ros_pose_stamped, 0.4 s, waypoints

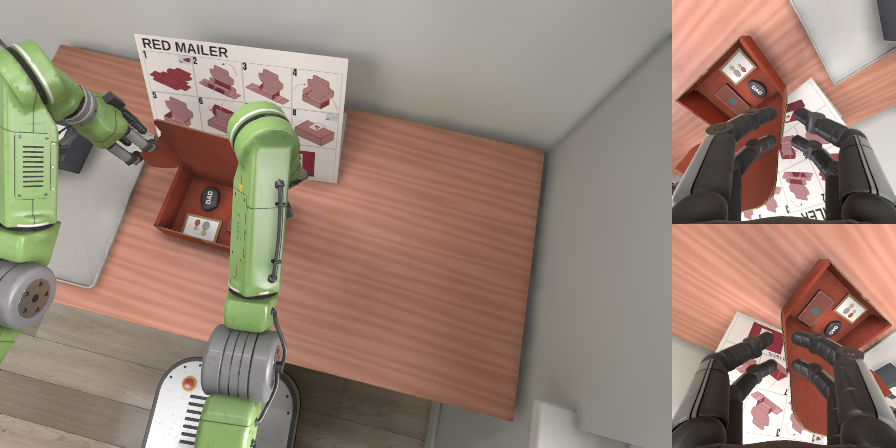R 586 -161 226, 18 10 -98, -49 87 0, 18, tips 18 -18 145, 18 16 144, -18 16 145, -18 -17 145. L 619 107 227, 15 -14 -98, 69 73 0, 18, tips 19 18 145, 18 -16 145, -18 -16 146, -18 17 145. Base. Camera 289 -316 981, 29 4 -96, 15 -99 1
right_pose: {position: {x: 0.5862, y: -0.1612, z: 0.2262}, orientation: {x: -0.254, y: 0.961, z: 0.026, w: 0.102}}
right_gripper: {position: 0.0182}
right_thumb: {thumb_x: 0.0181, thumb_y: -0.0183, thumb_z: 0.1453}
right_index: {index_x: 0.0184, index_y: 0.0160, index_z: 0.1444}
right_middle: {middle_x: -0.0184, middle_y: 0.0161, middle_z: 0.1446}
right_ring: {ring_x: -0.0184, ring_y: -0.0165, ring_z: 0.1448}
left_pose: {position: {x: 0.6187, y: 0.1066, z: 0.2271}, orientation: {x: 0.369, y: 0.924, z: -0.038, w: 0.097}}
left_gripper: {position: 0.0180}
left_thumb: {thumb_x: 0.0187, thumb_y: 0.0184, thumb_z: 0.1454}
left_index: {index_x: 0.0184, index_y: -0.0156, index_z: 0.1453}
left_middle: {middle_x: -0.0184, middle_y: -0.0165, middle_z: 0.1456}
left_ring: {ring_x: -0.0184, ring_y: 0.0171, ring_z: 0.1453}
base: {forward: 0.0000, left: 0.0000, turn_left: 0.000}

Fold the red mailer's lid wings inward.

right_pose: {position: {x: 0.5957, y: -0.2142, z: 0.2170}, orientation: {x: -0.507, y: 0.856, z: 0.055, w: 0.090}}
right_gripper: {position: 0.0294}
right_thumb: {thumb_x: 0.0181, thumb_y: -0.0225, thumb_z: 0.1462}
right_index: {index_x: 0.0184, index_y: 0.0229, index_z: 0.1465}
right_middle: {middle_x: -0.0184, middle_y: 0.0225, middle_z: 0.1465}
right_ring: {ring_x: -0.0184, ring_y: -0.0220, ring_z: 0.1462}
left_pose: {position: {x: 0.6410, y: 0.1555, z: 0.2175}, orientation: {x: 0.610, y: 0.785, z: -0.064, w: 0.082}}
left_gripper: {position: 0.0290}
left_thumb: {thumb_x: 0.0187, thumb_y: 0.0221, thumb_z: 0.1465}
left_index: {index_x: 0.0184, index_y: -0.0219, index_z: 0.1461}
left_middle: {middle_x: -0.0184, middle_y: -0.0224, middle_z: 0.1461}
left_ring: {ring_x: -0.0184, ring_y: 0.0228, ring_z: 0.1465}
